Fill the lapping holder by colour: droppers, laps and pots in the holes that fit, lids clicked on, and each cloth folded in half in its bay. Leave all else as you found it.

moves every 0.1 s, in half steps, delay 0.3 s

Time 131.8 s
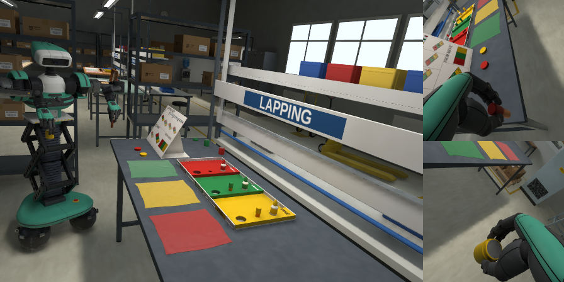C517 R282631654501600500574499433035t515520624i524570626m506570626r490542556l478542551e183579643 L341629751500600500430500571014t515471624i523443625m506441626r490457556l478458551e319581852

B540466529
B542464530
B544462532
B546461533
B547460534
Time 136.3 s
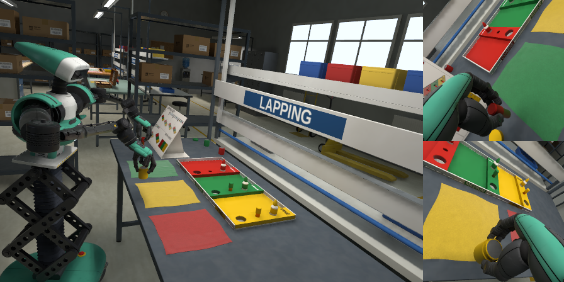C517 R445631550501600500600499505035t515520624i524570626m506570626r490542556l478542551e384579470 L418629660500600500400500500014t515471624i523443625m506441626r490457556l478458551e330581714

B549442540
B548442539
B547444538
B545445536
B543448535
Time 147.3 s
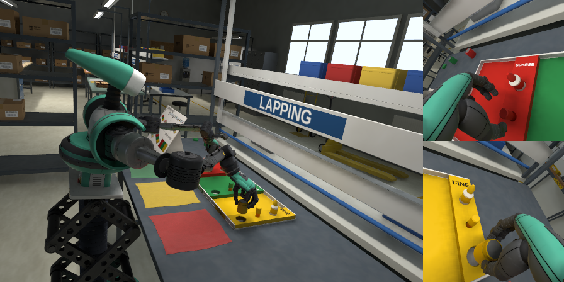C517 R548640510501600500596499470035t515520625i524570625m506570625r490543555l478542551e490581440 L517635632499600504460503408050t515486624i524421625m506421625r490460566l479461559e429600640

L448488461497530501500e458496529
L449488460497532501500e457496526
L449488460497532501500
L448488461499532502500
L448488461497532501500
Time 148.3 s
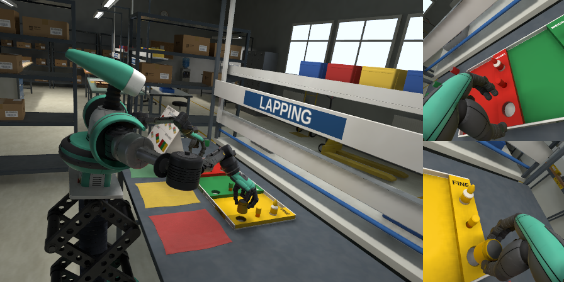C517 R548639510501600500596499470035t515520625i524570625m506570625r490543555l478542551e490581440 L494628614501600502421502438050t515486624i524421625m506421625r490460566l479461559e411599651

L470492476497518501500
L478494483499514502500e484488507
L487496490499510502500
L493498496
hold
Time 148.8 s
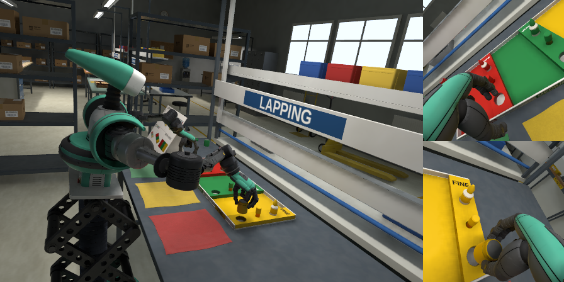C517 R548639510501600500596499470035t515520625i524570625m506570625r490543555l478542551e490581440 L483626606501600501410501457050t515486624i524421625m506421625r490460566l479461559e402598655

Rt502514497i498493498
hold
R500500500
R500504500
R500508500
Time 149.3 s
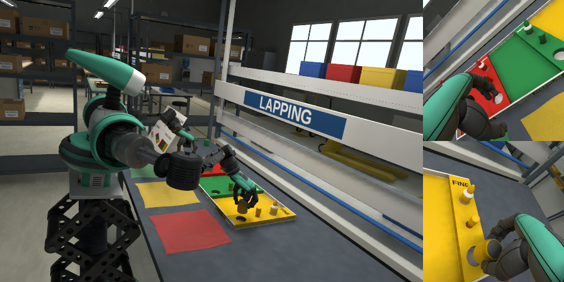C517 R548639510501600500596499470035t515520624i523570625m506570625r490543555l478542551e490581440 L483626605500600500409500460050t515486624i524421625m506421625r490460566l479461559e401597655

R498512499
R498512499
R500510500
R501510498
R500512500
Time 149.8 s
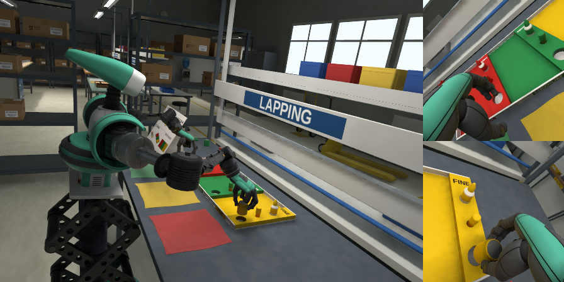C517 R548642510501600500596499470035t516520624i523570625m506570625r490543555l478542551e490582440 L483626605500600500409500459050t515486624i524421625m506421625r490460566l479461559e401597655

R500512500
R500510500
R500510500
R500512500
R500512500t500514497m501494498
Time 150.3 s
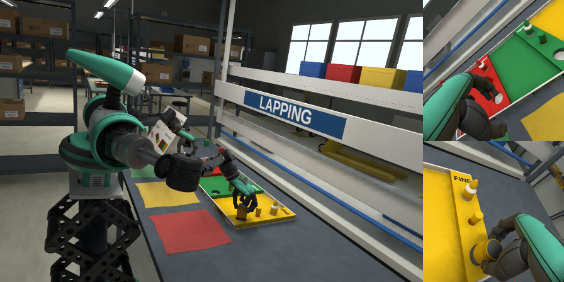C517 R548645510501600500596499471035t516520624i523570625m506570625r490543555l478542551e490583440 L483626605500600500409500459050t515486624i524421625m506421625r490460566l479461559e401597655

R498508499
R498506499
R500506500
R500506500
R500504500
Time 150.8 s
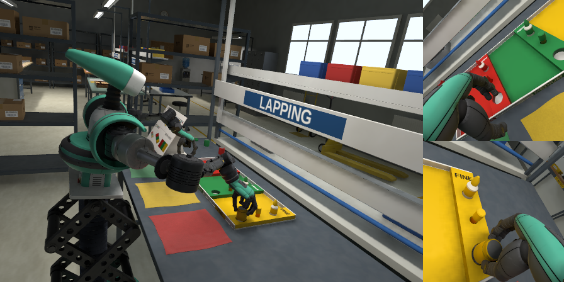C517 R548647510501600500596499470035t515520624i523570625m507570625r490543555l478542551e490583440 L483626605500600500409500459050t515486624i524421625m506421625r490460566l479461559e401597655

R500504500
R500504500
R500506500
R500506500
R500506500
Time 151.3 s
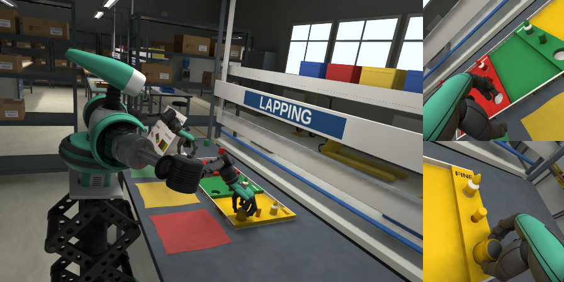C517 R548649510501600500596499471035t515520624i523570625m507570625r490543555l478542551e490584441 L483626605500600500409500459050t515486624i524421625m506421625r490460566l479461559e401597655

R500506500
R498506499
R498504499
R500504500
R500504500
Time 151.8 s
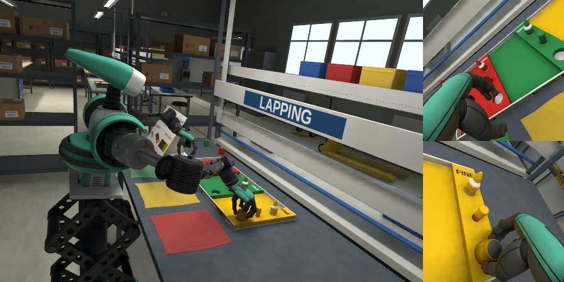C517 R549651510501600500596499471035t515520624i523570625m507570625r490543555l478542551e490584441 L483626605500600500409500459050t515486624i524421625m506421625r490460566l479461559e401597655

R500504500
R500502500
R500502500
R500504500
R498504499
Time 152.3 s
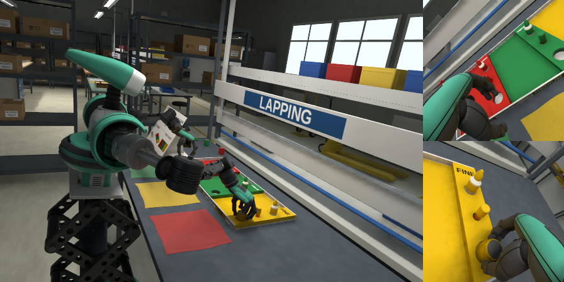C517 R549652510501600500596499470035t515520624i523570625m507570625r490543555l478542551e490585441 L483626605500600500409500459050t515486624i524421625m506421625r490460566l479461559e401597655

R498504499
R500500500
hold
Ri500493499
hold
hold
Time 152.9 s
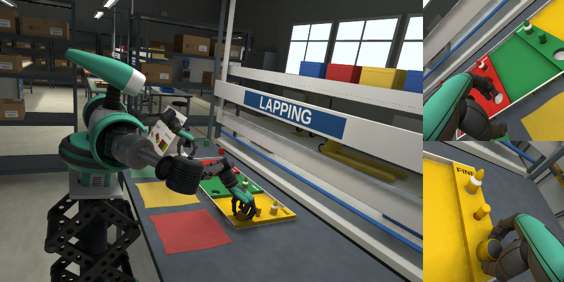C517 R549652510501600500596499470035t515520624i523570625m507570625r490543555l478542551e490585441 L483626605500600500409500459050t515486624i524421625m506421625r490460566l479461559e401597655

hold
Rt501508499i499496499m499496499
R498500499t500501500i500499500m500499500
Rt500499500i500501500m500501500
Rt500498500i500502500m501502500
Rt500498500i500502500m500502500
Rt500498500i500503500m500503500
Rt500493500i500509500m500509500r500499502l500499501
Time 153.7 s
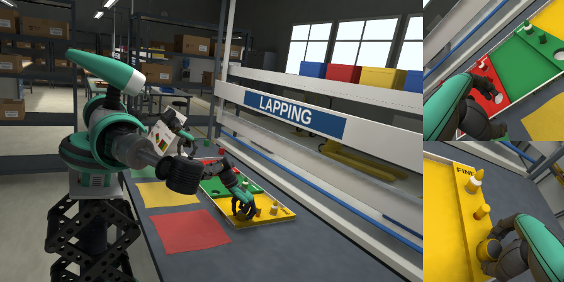C517 R548652510501600500596499470040t515517624i524572626m507573626r490543555l478542551e490585441 L483626605500600500409500459050t515486624i524421625m506421625r490460566l479461559e401597655

Rt500488500i500514500m500513500r500498506l501498505
Rt500491500m499511500r500499504l500498504
Rr500499507l501498504
Rl500499504
Rr500499505l501499504
Rl500500503
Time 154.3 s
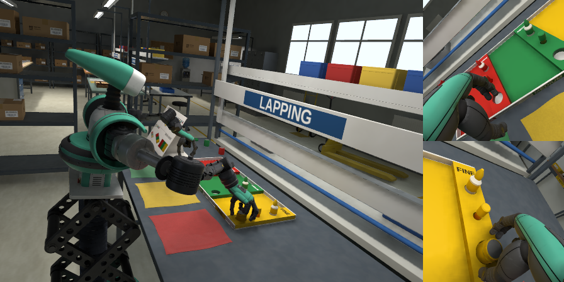C517 R548652510501600500596499471064t515507624i524586626m506586626r490541561l478540555e490585441 L483625605500600500409500459050t515486624i524421625m506421625r490460566l479461559e401597655

hold
R500494500t500501500
R500486500
R500474500
R500462500
R499450497
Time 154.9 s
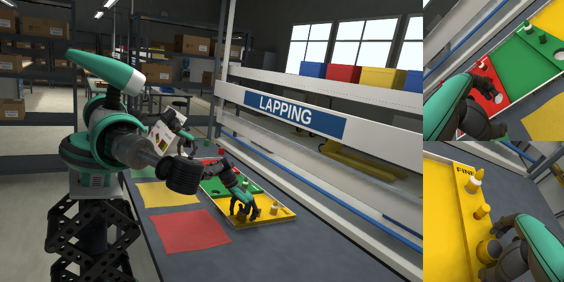C517 R548652510501600500596499471065t515507624i524586626m506586626r490540566l478539559e490585441 L483626605500600500409500459050t515486624i524421625m506421625r490460566l479461559e401597655

R500440496
R501444482
R504460461500498500500
R506478441
R506486430500498500500
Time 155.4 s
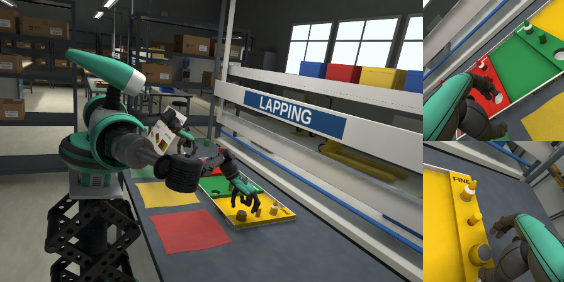C517 R549640509501600500596499471064t515507624i524586626m506586626r490540566l478539559e489582439 L483626605500600500409500459050t515486624i524421625m506421625r490460566l479461559e401597655

R507488428
R507490428500498500500
R507490428500496500500
R507490428
R507490428500498500500
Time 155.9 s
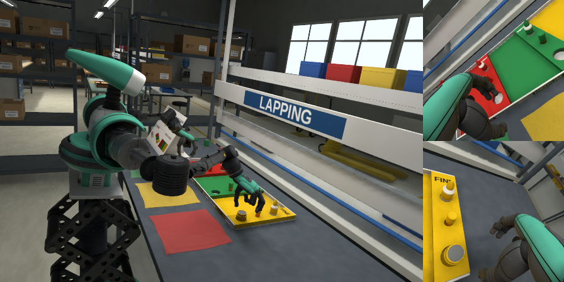C517 R550635494501600500596499472064t515507624i524586626m506586626r490540566l478539559e478581428 L483625605500600500409500459050t515486624i524421625m506421625r490460566l479461559e401597655

R507490428500498500500
R508490426500498500500
R507490428500498500500
R507490428500496500500
R508490429e464504482
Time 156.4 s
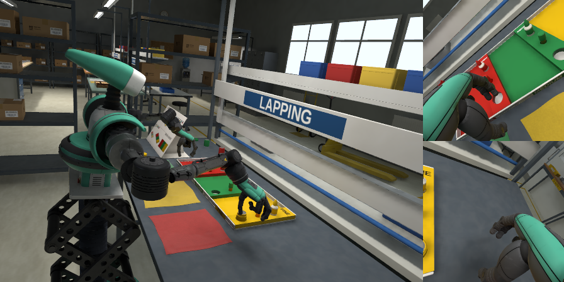C517 R551633477501600500597499474064t515507624i524586626m506586626r490540566l478539559e468581421 L483626605500600500409500459050t515486624i524421625m506421625r490460566l479461559e401597655

R509490427500498500500e468508484
R507490428500498500500
R507488428500498500500
R507490428500498500500
R507488428500498500500
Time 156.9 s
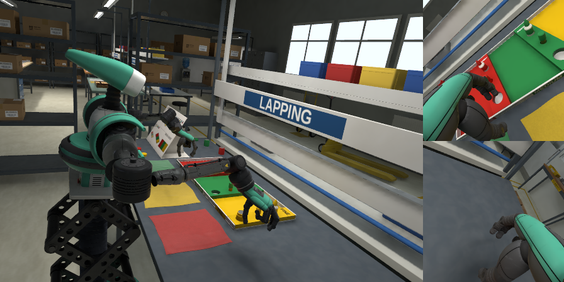C517 R553630457500600500597500477064t515507624i524586626m506586626r490540566l478539559e456582416 L483625605500600500409500459050t515486624i524421625m506421625r490460566l479461559e401597655

R507490428500498500500
R507490428500496500500
R508490426
R506490432
R506492441500498500500e492506498
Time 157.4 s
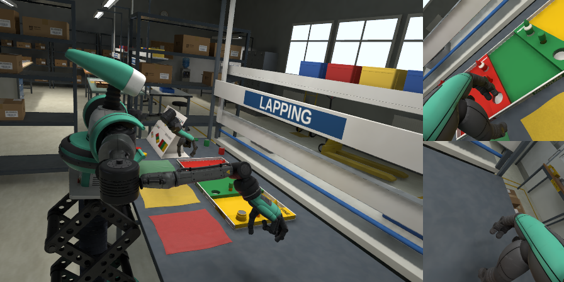C517 R555628439500600500598500479064t515507624i524586626m506586626r490540566l478539559e450582414 L483626605500600500409500459050t515486624i524421625m506421625r490460566l479461559e401597655

R505492455e494508499
R504494465
R501496478
R501498489
hold
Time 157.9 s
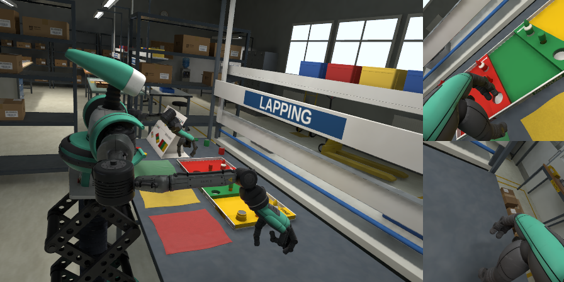C517 R556626424500600501598500481064t515507624i524586626m506586626r490540566l478539559e449583414 L483625605500600500409500459050t515486624i524421625m506421625r490460566l479461559e401597655

hold
hold
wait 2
B500502505
B500506516
R499498502 B499511530
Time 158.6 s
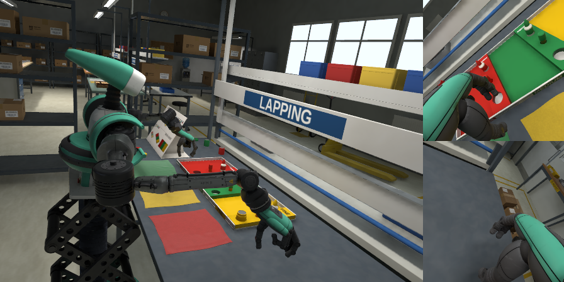C517 R556626421500600501598500481064t515507624i524586626m506586626r490540566l478539559e449582414 L483625605500600500409500459050t515486624i524421625m506421625r490460566l479461559e401597655

B499516542
B499521553
B498525563
B497528571
B497529577
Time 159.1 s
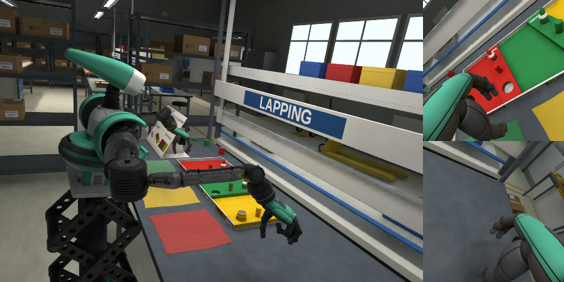C517 R563626440500600501599500490064t515507624i524586626m506586626r490540566l478539559e455582421 L473625616500600501413500451050t515486624i524421625m506421625r490460566l479461559e390597658

B497531581
B497531583
B497532582
B497530580
B497529575
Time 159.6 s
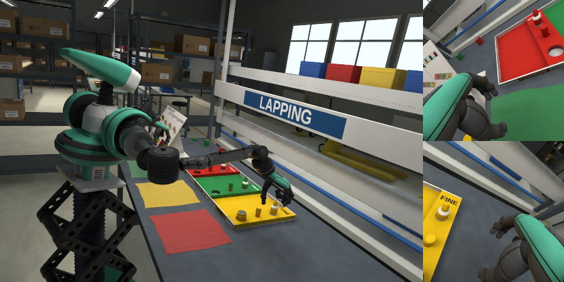C517 R573626498500600501599500516064t515507624i524586626m506586626r490540566l478539559e473582450 L440626645500600500428500430050t515486624i524421625m506421625r490460566l479461559e351597664

B497526568
B498523559
B499518549
B499514537
B500509524
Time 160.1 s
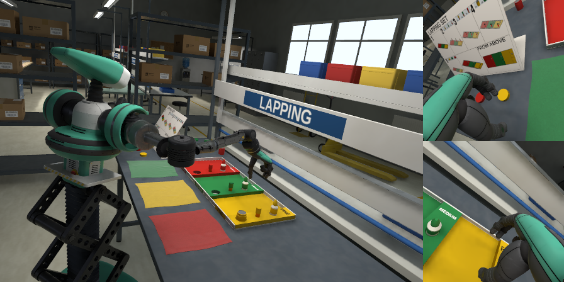C517 R567625557500600500591500541064t515507624i524586626m506586626r490540566l478539559e484582486 L400626664500600500449500414050t515486624i524421625m506421625r490460566l479461559e308597658

B500505511
B504503506
B509507509
B518513517
B525519524
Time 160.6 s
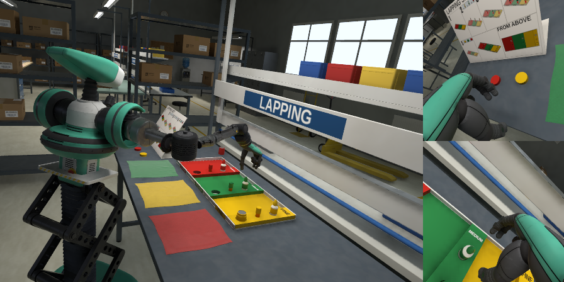C517 R561625578500600500587500550064t515507624i524586626m506586626r490540566l478539559e485582502 L385626668500600500458500409050t515486624i524421625m506421625r490460566l479461559e291597652

B532525531
B537529536
B541532540
B543533542
B543534544
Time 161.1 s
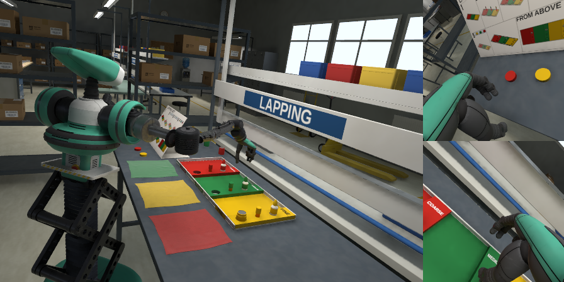C517 R556626606499600501583500556064t515507624i524586626m506586626r490540566l478539559e486582520 L373625682500600501465501406050t515486624i524421625m506421625r490460566l479461559e282597658

B543534543
B541533541
B538530538
B533526533
B528521527
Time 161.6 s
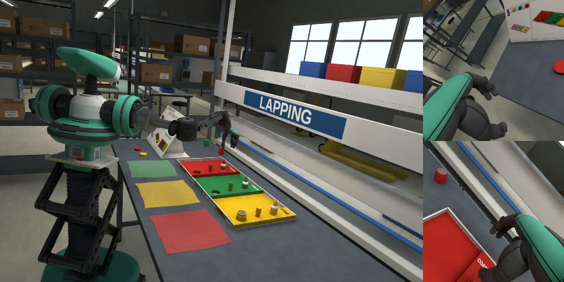C517 R536626665499600500572500569064t515507624i524586626m506586626r490540566l478539559e481582572 L344626710500600500480500402050t515486624i524421625m506421625r490460566l479461559e256597672

B521515520
B513509513
hold
hold
hold
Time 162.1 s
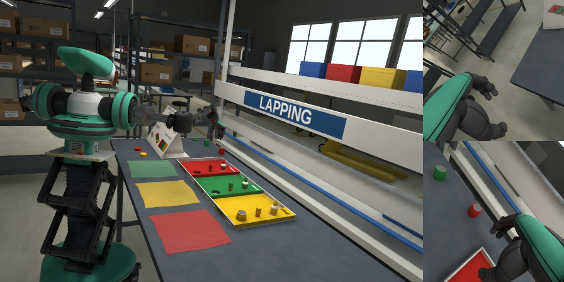C517 R522625695500600500566500575064t515507624i524586626m506586626r490540566l478539559e475582598 L326626724500600500489500401050t515486624i524421625m506421625r490460566l479461559e242597677

hold
hold
Rt500499500m500501500
R502502508i500501500
R509506517500502500500
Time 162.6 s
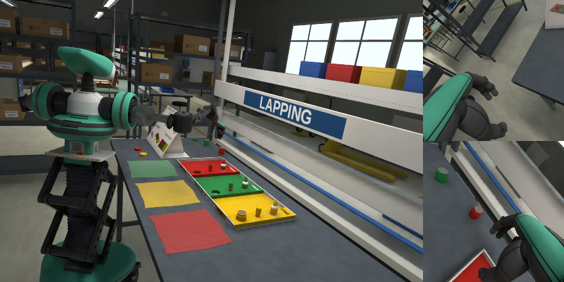C517 R522626694499600500566500575064t515507624i524586626m506586626r490540566l478539559e475582598 L326625723500600500489500401050t515486624i524421625m506421625r490460566l479461559e242597677

R514510529500504500500
R518514540500504500500
R521518551500504500500
R525520558500506500500
R527520561501506498500
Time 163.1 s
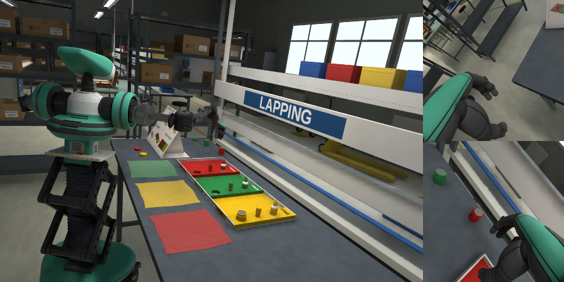C517 R525627700499600500567500574066t515506624i524587626m506587626r490540566l478539559e476582604 L326625723500600501489501401050t515486624i524421625m506421625r490460566l479461559e242597677

R528520564501506498500
R528522564499506497500
R528522564499506497500
R529524562501506498500
R525528560501506498500
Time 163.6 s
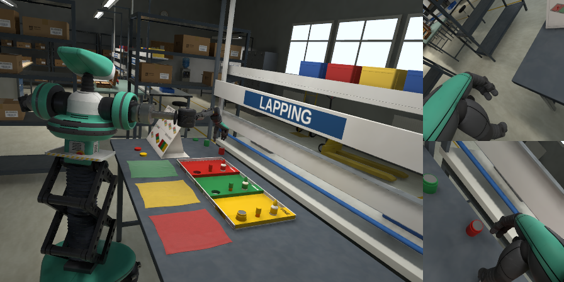C517 R531632714499600500570501571066t515506624i524587626m506587626r490540566l478539559e478581618 L326625723500600501489500401050t515486624i524421625m506421625r490460566l479461559e242597677

R521530551501506498500
R516528541
R514522529
R509516521501502498500
hold
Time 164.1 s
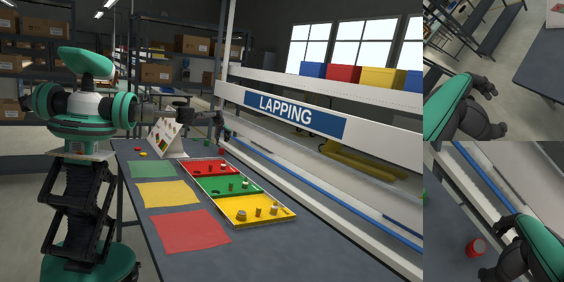C517 R537640729500600500574500567066t515506624i524587626m506587626r490540566l478539559e474583642 L326626723500600500489500401050t515486624i524421625m506421625r490460566l479461559e242597677

R501502503
hold
hold
R501504498t500502500m500499500
R503512499499500502500t501506500i500498500m500497499r500500499l501500499
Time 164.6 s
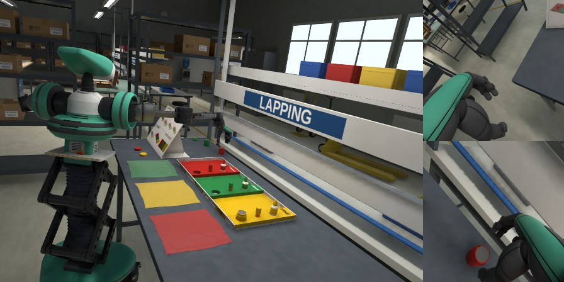C517 R539642732500600500574500567066t515506624i524587626m506587626r490540566l478539559e472584647 L326625723500600500489500401050t515486624i524421625m506421625r490460566l479461559e242597677

R503520499t500502500m500498500r500500501l501500500
R501526498t500503500m500498500r499500500
R502532497t500499500i500499500r500500501l500500501
R502538497i500499500
R501536498
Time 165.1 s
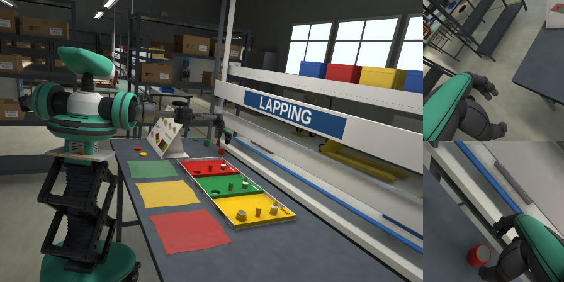C517 R539645732500600500574501567060t515510624i524586626m506585625r490540566l479539559e472585648 L326626723500600500489500401050t515486624i524421625m506421625r490460566l479461559e242597677

R500532500
R499522502
R500516500
R500508500
hold
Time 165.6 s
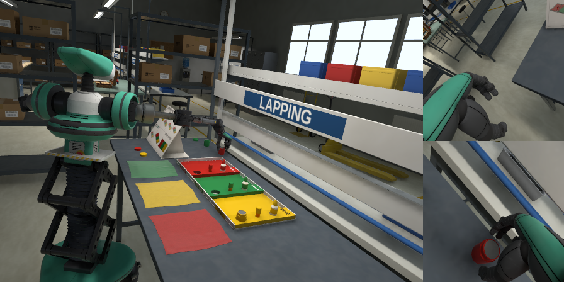C517 R539654731500600500574500567060t515509624i524585626m506584625r490540566l479539560e471589650 L326626723500600500489500401050t515486624i524421625m506421625r490460566l479461559e242597677

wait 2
Rt500505500i500496500m500495500
hold
Rt500505500i500496500m500495500
Rt500504500i500495500m500495500
Rt500504500i500495500m500495500
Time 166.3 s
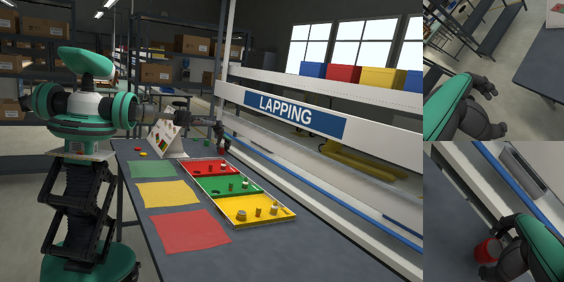C517 R539655731500600500574500567056t515511624i524583626m506582625r490540566l479539560e470589650 L326626723500600500489500401050t515486624i524421625m506421625r490460566l479461559e242597677

Rt500504500i500495500m500495500
Rt500504500i500494500m500495500
Rt500504500i500494500m500495500
Rt500504500i500494500m500495500
Rt500499500i500497500m500495500
